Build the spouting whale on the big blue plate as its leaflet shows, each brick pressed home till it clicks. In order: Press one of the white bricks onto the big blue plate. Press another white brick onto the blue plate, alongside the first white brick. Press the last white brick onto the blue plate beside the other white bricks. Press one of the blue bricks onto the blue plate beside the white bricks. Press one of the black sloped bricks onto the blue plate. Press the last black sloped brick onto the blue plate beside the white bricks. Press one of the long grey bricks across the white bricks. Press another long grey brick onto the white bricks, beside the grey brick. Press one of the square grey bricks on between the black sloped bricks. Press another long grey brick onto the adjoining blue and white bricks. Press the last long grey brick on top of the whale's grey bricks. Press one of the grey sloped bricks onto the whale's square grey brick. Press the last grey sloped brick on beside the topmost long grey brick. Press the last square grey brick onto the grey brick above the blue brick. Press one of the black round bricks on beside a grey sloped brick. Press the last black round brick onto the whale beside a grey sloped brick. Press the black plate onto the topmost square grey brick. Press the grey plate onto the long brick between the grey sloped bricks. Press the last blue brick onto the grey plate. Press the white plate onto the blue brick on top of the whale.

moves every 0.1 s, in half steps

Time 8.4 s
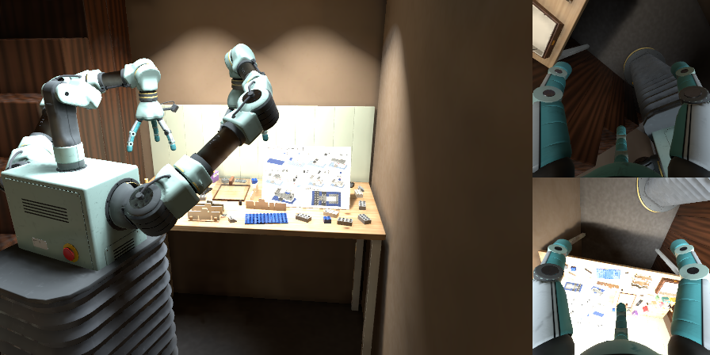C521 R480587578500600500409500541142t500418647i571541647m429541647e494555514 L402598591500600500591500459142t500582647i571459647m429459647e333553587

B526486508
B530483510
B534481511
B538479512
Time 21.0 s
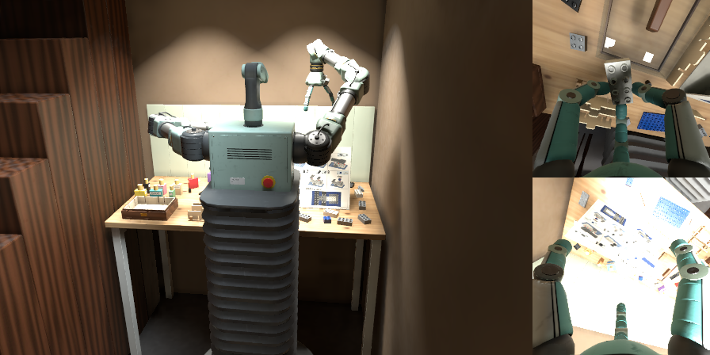C521 R553588710500600500401500513142t500418647i571541647m429541647e586555653 L447674713500600500580500559031t500525646i522487646m482490644e385601681

L661498428500636500500
L653498414500636500500
L647498401499636498500
L640500387499632498500
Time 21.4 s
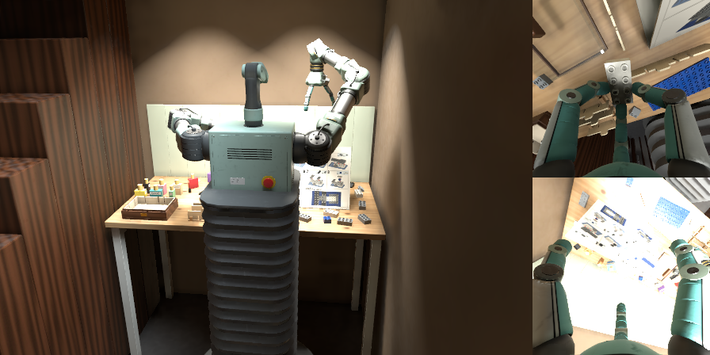C521 R553588710500600500401500513142t500418647i571541647m429541647e586555653 L472674701499600500599501487031t500525646i522487646m482490644e405598690

L633504379499626498500
L627518375500616500500
L618536380500606500500
L599564399500588500500
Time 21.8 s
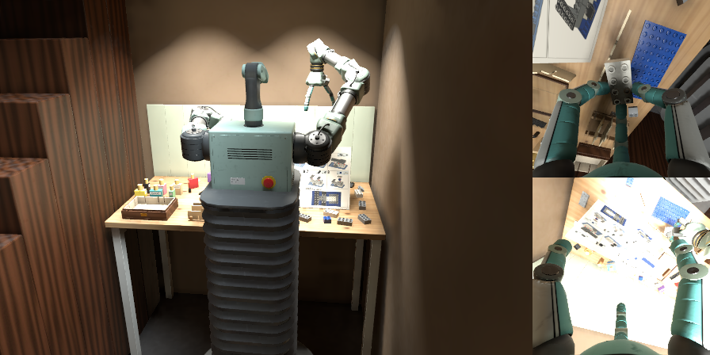C521 R553588710500600500401500513142t500418647i571541647m429541647e586555653 L494677681499600500569501427031t500525646i522487646m482490644e429597695

L575582423499570498500
L543584453499546498500
L519570476499526498500
L503548489
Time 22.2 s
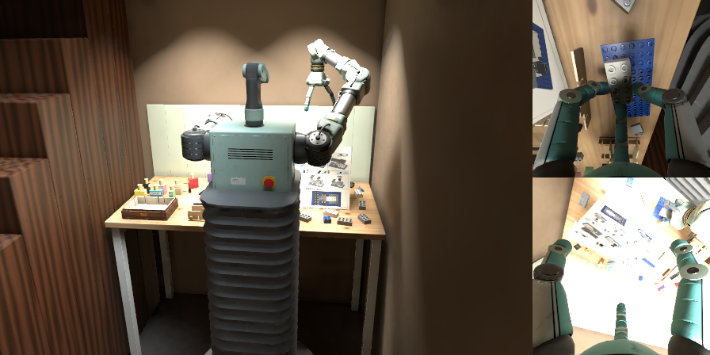C521 R554588710500600500401500513142t500418647i571541647m429541647e586555653 L504690672499600500541500409031t500525646i522487646m482490644e443605694

L500526496500504500500
L499510498
hold
hold
